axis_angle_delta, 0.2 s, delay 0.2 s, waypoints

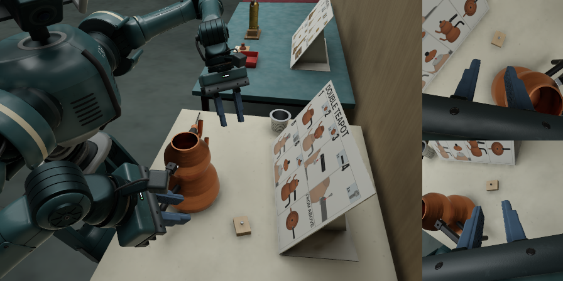R 401 -247 298, 42 52 -74, 54 -80 -25, 26. L 440 49 274, 29 -44 -85, -84 -54 -1, 35. Base. Camera 543 -512 706, -21 72 -66, 97 23 -5

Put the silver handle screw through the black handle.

right position: 1.3 3.4 -4.0; rotation: -0.41 0.22 0.89 18.2
left position: 5.9 5.5 -2.0; rotation: -0.09 -0.06 0.99 18.0
base: -0.1 0.0 0.0
